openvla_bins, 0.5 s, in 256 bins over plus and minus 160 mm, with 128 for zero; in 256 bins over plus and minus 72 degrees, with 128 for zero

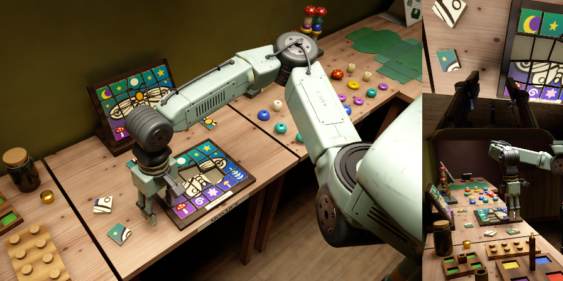R -120 155 815, -2 72 69, 70 -48 53, 52. Base. Camera 1418, 3 -73 -69

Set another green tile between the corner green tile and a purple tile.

65 152 108 129 121 121 110 128 128 128
